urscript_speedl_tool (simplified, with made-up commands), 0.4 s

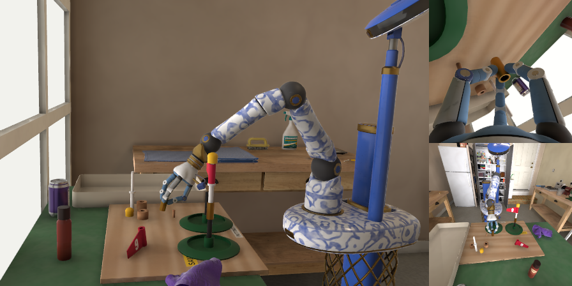R -151 420 1419, -59 79 -16, -76 -61 -23, 16, tips 0 -14 144, 16 8 145, -14 7 146. Base. Camera 521, 1 15 99, 100 -4 0

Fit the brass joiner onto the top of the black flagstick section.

speedl(in_tool([0.038, -0.081, -0.214, 0.29, 0.20, -0.27]), a=5)
rq_move(253)
set_thumb([0.000, 0.000, 0.000])
set_index([-0.001, 0.003, -0.002])
set_middle([0.000, 0.000, 0.000])
set_base([0.000, 0.000, 0.000])
